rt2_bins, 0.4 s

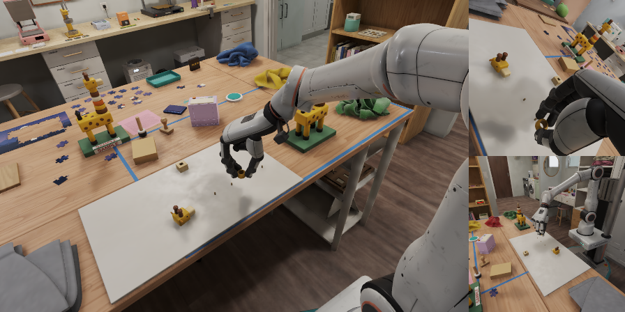R 537 10 75, 3 3 -100, 78 62 4, 14, tips 21 48 177, 35 84 179, 8 82 178, -14 58 84, -30 58 76. Base. Camera 36 286 586, 69 -36 -63, -50 -86 -7

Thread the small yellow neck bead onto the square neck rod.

0 144 62 163 128 127 107 255 128 128 128 128 128 128 128 128 128 128 129 125 127 129 125 128 128 128
